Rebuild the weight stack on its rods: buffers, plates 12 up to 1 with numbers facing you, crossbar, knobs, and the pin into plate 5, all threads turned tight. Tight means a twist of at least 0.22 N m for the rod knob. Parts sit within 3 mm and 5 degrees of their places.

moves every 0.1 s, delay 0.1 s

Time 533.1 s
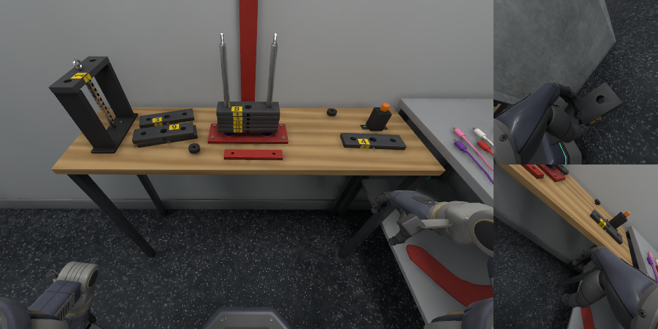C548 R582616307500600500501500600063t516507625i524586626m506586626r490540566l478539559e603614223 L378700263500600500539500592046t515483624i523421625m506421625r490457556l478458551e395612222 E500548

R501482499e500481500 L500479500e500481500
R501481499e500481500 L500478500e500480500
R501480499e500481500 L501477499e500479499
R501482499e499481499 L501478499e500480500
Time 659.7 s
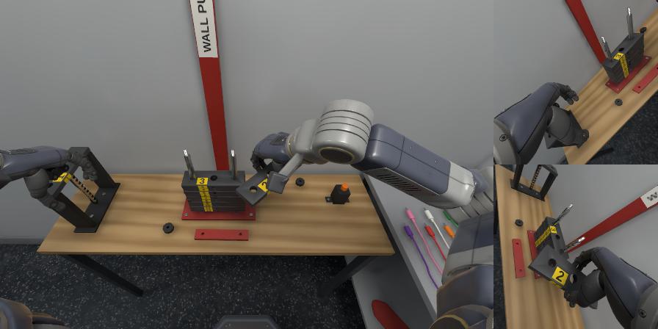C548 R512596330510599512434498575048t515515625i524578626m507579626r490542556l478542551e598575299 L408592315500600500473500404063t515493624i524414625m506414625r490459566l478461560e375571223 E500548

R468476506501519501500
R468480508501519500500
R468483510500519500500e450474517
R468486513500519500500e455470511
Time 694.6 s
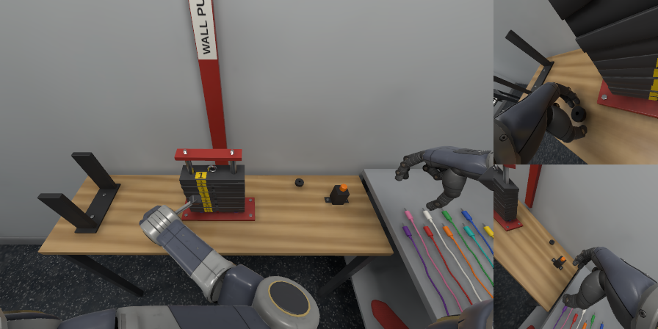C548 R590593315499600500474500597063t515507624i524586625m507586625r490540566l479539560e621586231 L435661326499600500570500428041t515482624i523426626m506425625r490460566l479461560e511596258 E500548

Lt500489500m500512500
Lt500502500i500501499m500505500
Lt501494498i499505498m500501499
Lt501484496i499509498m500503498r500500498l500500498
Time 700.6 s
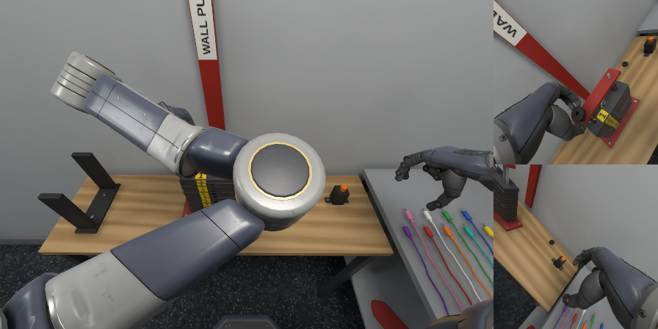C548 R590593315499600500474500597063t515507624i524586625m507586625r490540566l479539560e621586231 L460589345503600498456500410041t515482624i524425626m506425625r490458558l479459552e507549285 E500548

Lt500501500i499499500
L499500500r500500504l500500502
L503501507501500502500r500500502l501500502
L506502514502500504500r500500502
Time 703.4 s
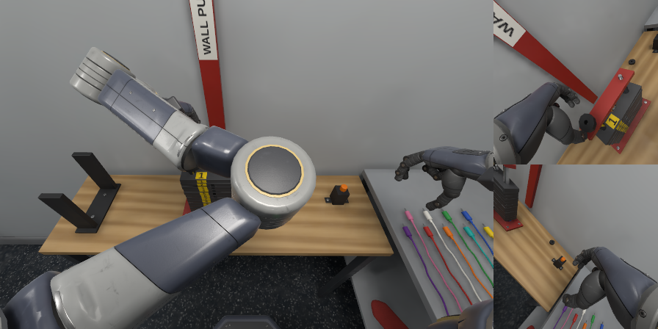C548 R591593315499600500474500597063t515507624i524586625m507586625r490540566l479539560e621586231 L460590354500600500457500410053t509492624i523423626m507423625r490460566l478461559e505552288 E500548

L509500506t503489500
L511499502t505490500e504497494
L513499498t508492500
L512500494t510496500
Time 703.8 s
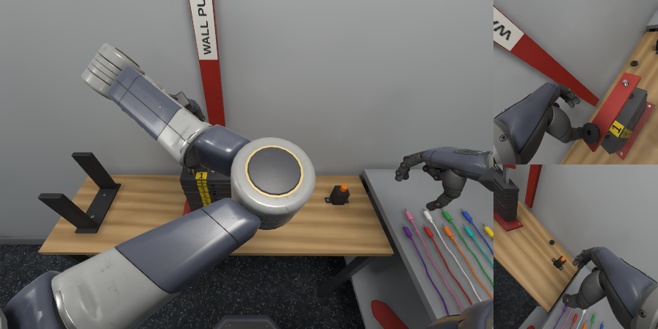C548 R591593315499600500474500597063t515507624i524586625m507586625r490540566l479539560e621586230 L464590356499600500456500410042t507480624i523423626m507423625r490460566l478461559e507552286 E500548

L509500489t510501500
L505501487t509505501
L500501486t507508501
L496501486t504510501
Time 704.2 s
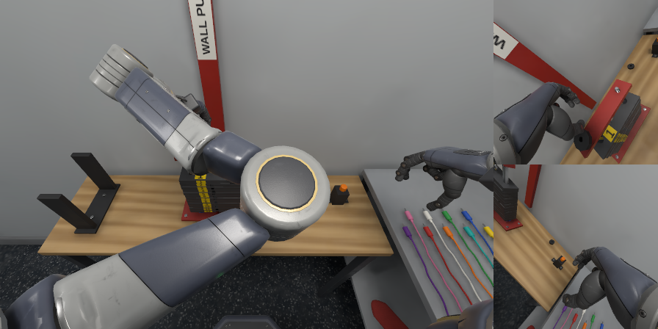C548 R590593315499600500474500597063t515507624i524586625m507586625r490540566l479539560e621586230 L467590353500600500456500410036t518474623i523423626m507423625r490460566l478461559e509552282 E500548

L491501488t500512501
L488501491t497512501
L486501495t494511501
L485500499t492508501
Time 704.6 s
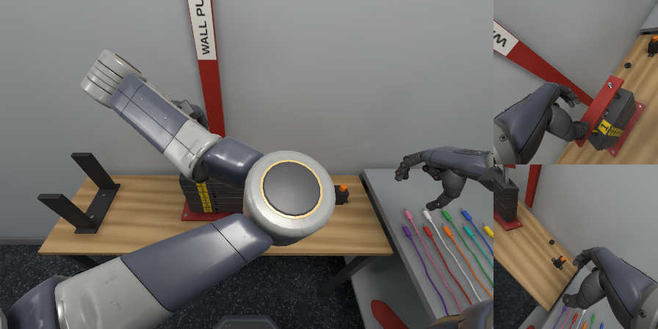C548 R590593315499600500474500597063t515507624i524586625m507586625r490540566l479539560e621586231 L465590350500600500456500410043t523482624i523423626m507423625r490460566l478461559e509553282 E500548

L485500503t491505500
L487501507t490500500
L492500510t490495500e494498508
L497500511t492492500e496497505
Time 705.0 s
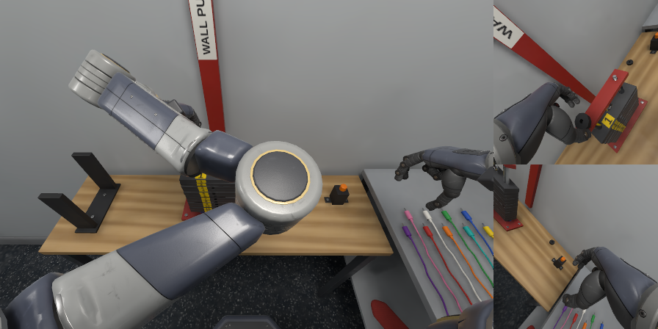C548 R590593315499600500474499597063t515507624i524586625m507586625r490540566l479539560e621586231 L460591351500600500457500410056t518494624i523423626m507423625r490460566l478461559e506552287 E500548

L502499511t495489500
L506499509t499489500
L509500506t503489500
L511500502t506490499
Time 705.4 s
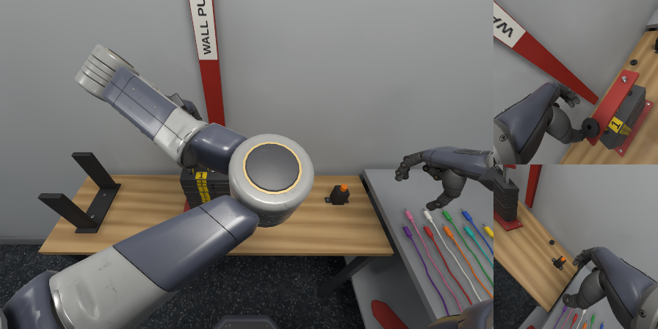C548 R591593315499600500474500597063t515507624i524586625m507586625r490540566l479539560e621586231 L461591355499600500457500410051t507489624i523423626m507423625r490460566l478461559e505552288 E500548

L512499498t508492499
L512500494t509496500
L509500490t510501501
L505501487t509505502
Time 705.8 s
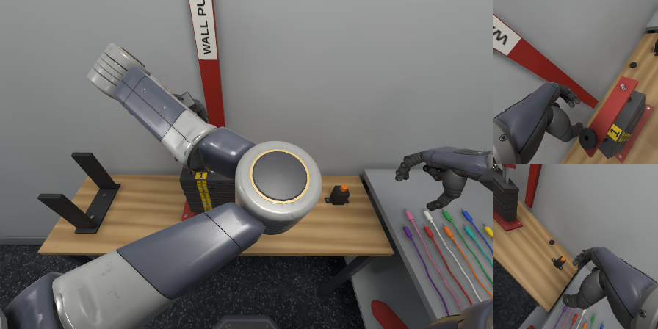C548 R591593315499600500474500597063t515507624i524586625m507586625r490540566l479539560e621586230 L465590356499600500456500410037t510475623i523423626m507423625r490460566l478461559e507553285 E500548

L500501486t507508502
L496501486t504510501e504499494
L491501488t500512501e501497498
L488501490t497512501
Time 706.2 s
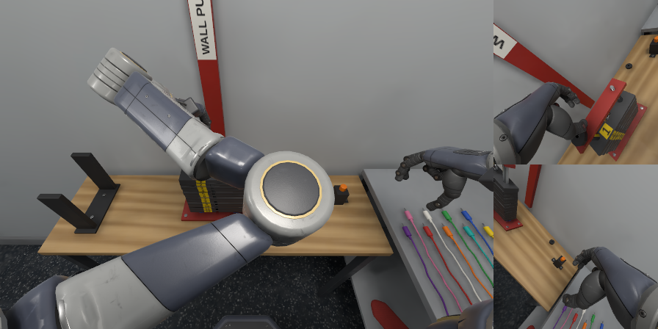C548 R590593315499600500474500597063t515507624i524586625m507586625r490540566l479539560e621586231 L466590351500600500456500410039t522477624i523423626m507423625r490460566l478461559e509552282 E500548

L485501494t494511501
L485500497t492509500
L485499492t491505500
L487498486t490500500
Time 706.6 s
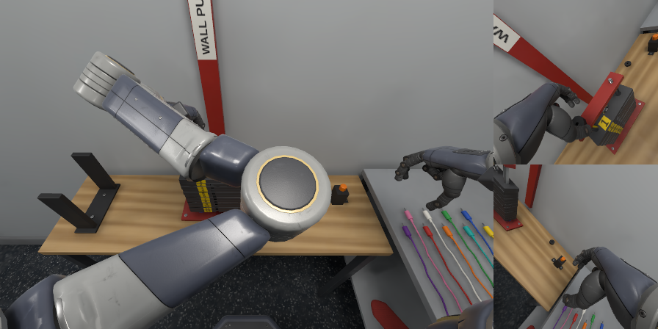C548 R590593315499600500474499597063t515507624i524586625m507586625r490540566l479539560e621586231 L462591349500600500456500410052t520490625i523423626m507423625r490460566l478461559e507552284 E500548

L493498488t495497500
Lt500495500
Lt502495500
L499500499
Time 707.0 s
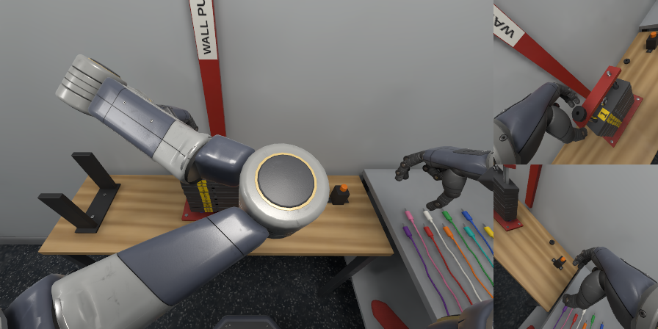C548 R590593315499600500474500597063t515507624i524586625m507586625r490540566l479539560e621586231 L460590345500600500456500410048t514486625i523423626m507423625r490460566l478461559e508552284 E500548

hold
hold
hold
L498500499
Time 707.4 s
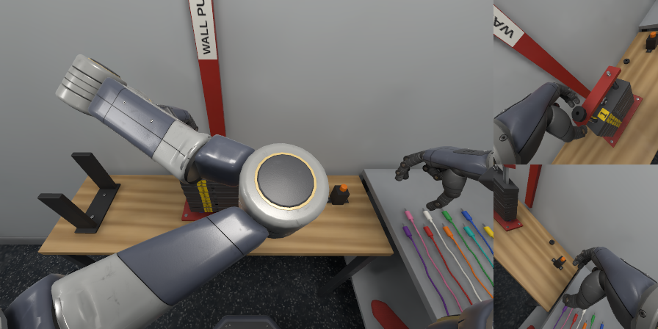C548 R590593315499600500474500597063t515507624i524586625m507586625r490540566l479539560e621586231 L459590345500600500456500410046t515484625i523423626m507423625r490460566l478461559e508552284 E500548

hold
L499500499
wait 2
L503501507
L506502515e500501501
L501501514e497498504
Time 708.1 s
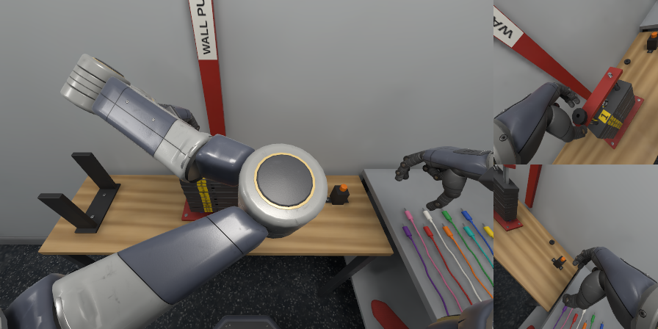C548 R590593315499600500474500597063t515507624i524586625m507586625r490540566l479539560e621586231 L461591349500600500456500410049t515487625i523423626m507423625r490460566l478461559e508552285 E500548

L495500510
L494500511t499492500
L497500513t499489499
L502500512t499487499
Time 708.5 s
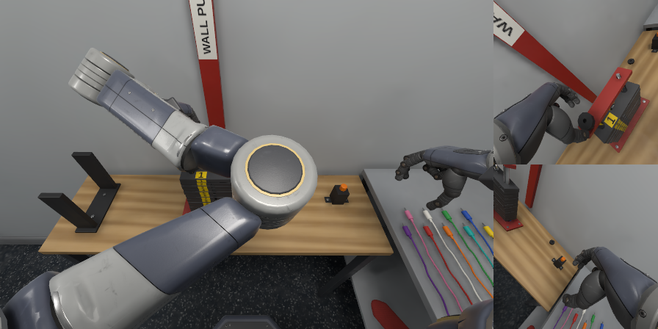C548 R590593315499600500474499597063t515507624i524586625m507586625r490540566l479539560e621586232 L460591353499600500457499410054t514492625i523423626m507423625r490460566l478461559e506551287 E500548

L506500509t502486499
L510499506t504488499
L512499502t506491500
L513499497t507494500
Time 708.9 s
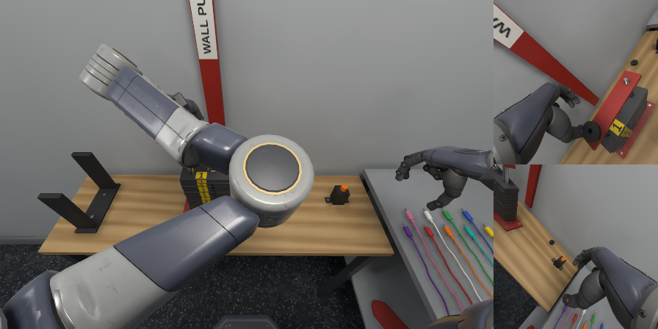C548 R591593315499600500474500597063t515507624i524586625m507586625r490540566l479539560e622586231 L462591356499600500456500410041t510479623i523423626m507423625r490460566l478461559e505552288 E500548

L512500493t508499501
L508500490t507504501
L504500488t506507501e507498490
L500501486t503509501
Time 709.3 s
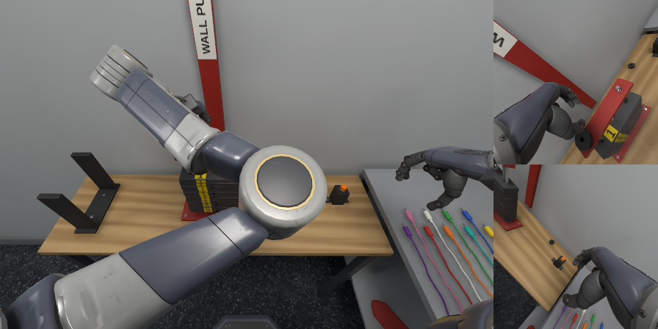C548 R590593315499600500474500597063t515507624i524586625m507586625r490540566l479539560e621586231 L466591354499600500456500410035t517473623i523423626m507423625r490460566l478461559e508553284 E500548

L496501486t501511501
L491501488t499512501
L487501491t496513501
L485501495t493512501
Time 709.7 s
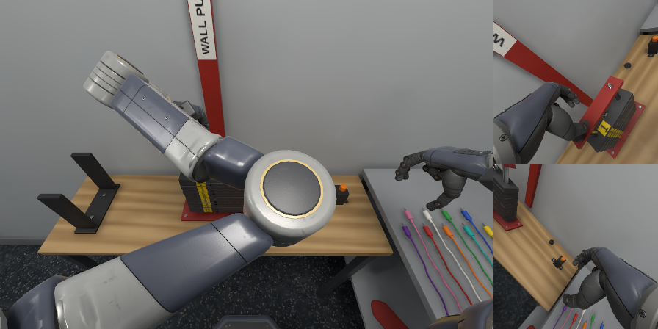C548 R590593315499600500474499597063t515507624i524586625m507586625r490540566l479539560e621586231 L465591350500600500456500410043t524481624i523423626m507423625r490460566l478461559e508552282 E500548

L484500499t491510501
L484500503t490506500
L487500507t489500500
L493500510t491495499
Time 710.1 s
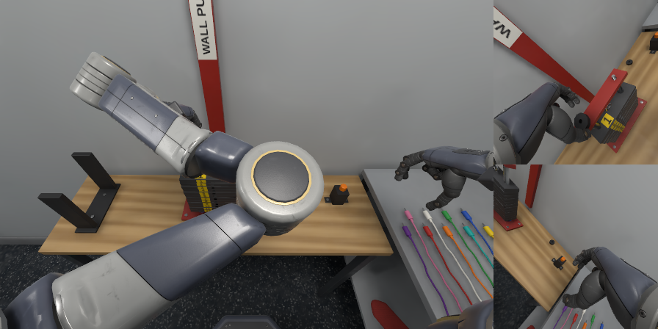C548 R590593315499600500474500597063t515507624i524586625m507586625r490540566l479539560e621586231 L460591351500600500457500410056t516494625i523423626m507423625r490460566l478461559e506552287 E500548

L498499511t494492499
L502499509t498492499
L506499508t501492500
L508500505t503494500e502498497
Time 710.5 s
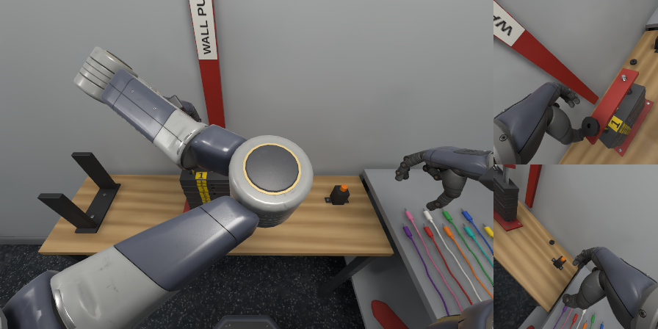C548 R591593315499600500474500597063t515507624i524586625m507586625r490540566l479539560e621586231 L460591355500600500456500410049t508487624i523423626m507423625r490460566l478461559e505552288 E500548

L510500502t505494501
L512500498t507494501
L512500494t510496501
L509500489t511500501
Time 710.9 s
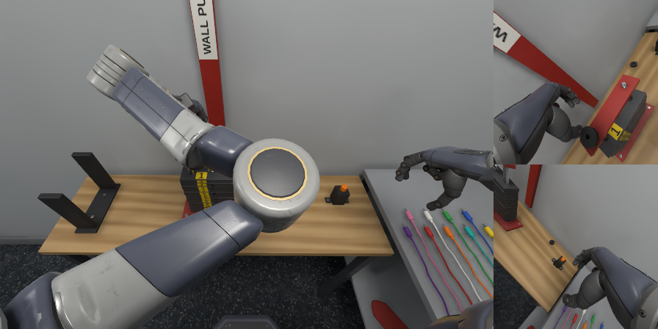C548 R591593315499600500474500597063t515507624i524586625m507586625r490540566l479539560e621586230 L465591356499600500456500410039t508477624i523423626m507423625r490460566l478461559e507552285 E500548

L506501486t511504501
L500501485t509509501
L495501485t506511501
L490501487t502513501
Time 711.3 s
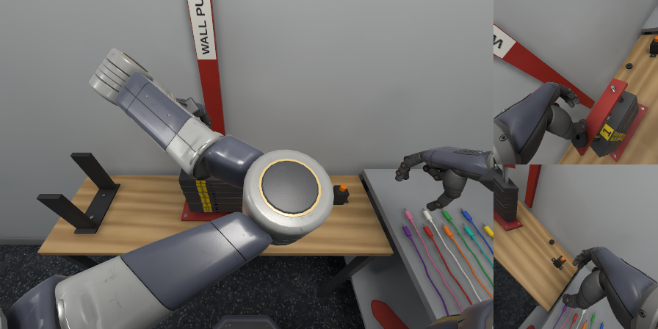C548 R590593315499600500474500597063t515507624i524586625m507586625r490540566l479539560e621586231 L467591351500600500456500410037t522475624i523423626m507423625r490460566l478461559e509553282 E500548

L487501490t497514501
L486500496t495510500
L485500497t493509500e495496507
L484499491e497495504
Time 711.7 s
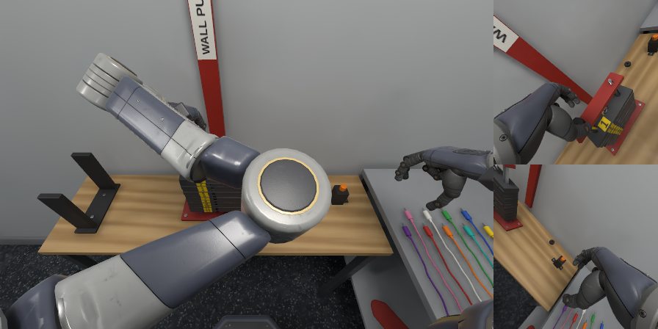C548 R590593315499600500474500597063t515507624i524586625m507586625r490540566l479539560e621586231 L463591349500600500456500410047t527486624i523423626m507423625r490460566l478461559e508552284 E500548

L484498485t487505500e499496501
L492499488t493498500
L498499495t497495500
Lt500494500
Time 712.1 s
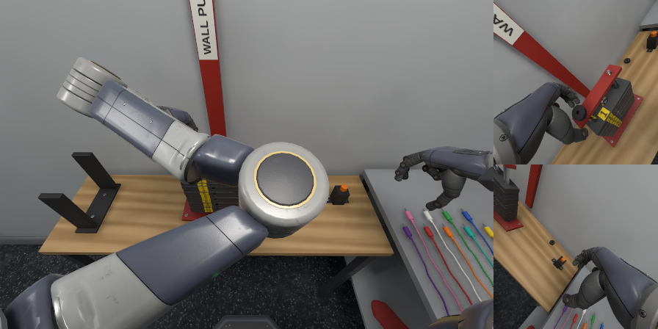C548 R590593315499600500474500597063t515507624i524586625m507586625r490540566l479539560e622586231 L460591345500600500456500410051t514489624i523423626m507423625r490460566l478461559e508551284 E500548

hold
hold
hold
Lt500492500i500509500m500508500
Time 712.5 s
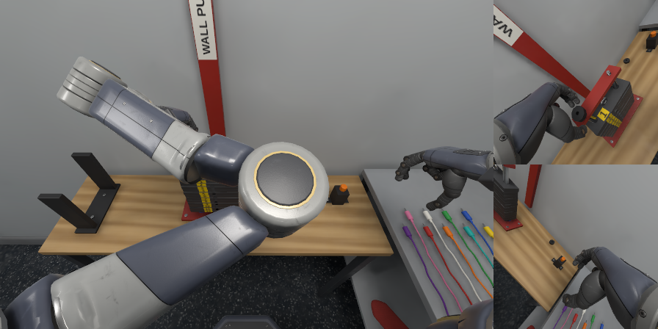C548 R590593315499600500474500597063t515507624i524586625m507586625r490540566l479539560e621586231 L459591345500600500456500410046t515484624i523423626m507423625r490460566l478461559e508551284 E500548

L499499499500501500500t500489500i500513500m500512500
Lt500489500i500514500m500512500
L499500499500502500500t500490500i500504500m500505500
L498500498500505500500t501496499i500506498m500503499
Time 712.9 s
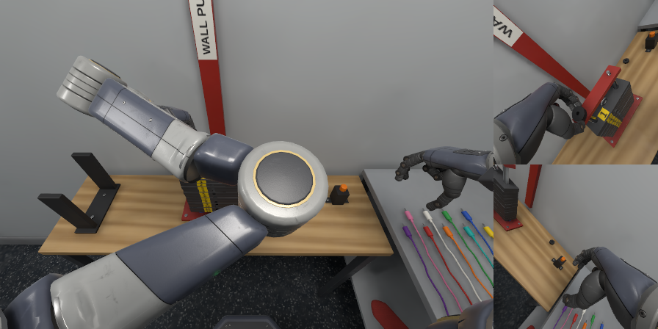C548 R590593315499600500474500597063t515507624i524586625m507586625r490540566l479539560e621586231 L459591345500600500455500411026t515475625i524433627m507433626r490460566l478461559e508551284 E500548

L498500498501510500500t502481494i498513496m499509496r500500497l501500498
L499500498500517500500t503469488i497520493m499516493
L499500498500525500500t503466485i497522492m499517492r500500497l501500497e483486517
L499500498500537500500t502465485i497525491m500518492r500500497e476480522
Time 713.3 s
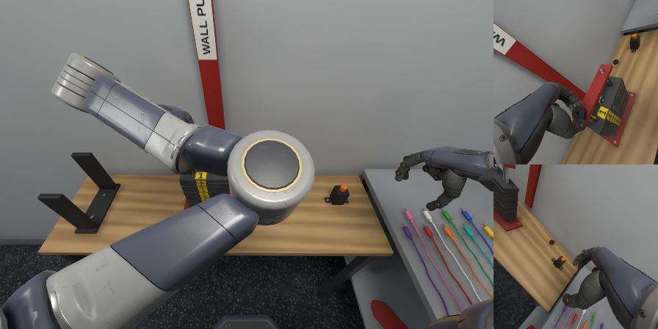C548 R590593315499600500474500597063t515507624i524586625m507586625r490540566l479539560e621586230 L459591345499600500434500425023t517472624i523433626m506436625r490460563l479461557e503548289 E500548

L499500498500548500500r500500497l500500498e469480526
L499500497500552500500r500500497l500500498e467480524
L499499496500546500500t498465485m499516493r500500497l500499498e473481516
L499499495500527500500e484490509
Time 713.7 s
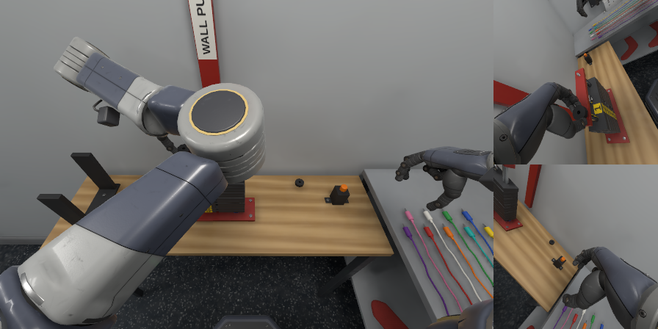C548 R590593315499600500474500597063t515507624i524586625m507586625r490540566l479539560e621586230 L459591346499600501402500479022t522472624i523432626m506437625r490460560l479460554e493541297 E500548

Lt493466485r500499497l500499498
hold
Lt491466485l500499498
Lt497474491i499520494m500510495
L498499495499499500500t497491498i500507499m500504499l500500501
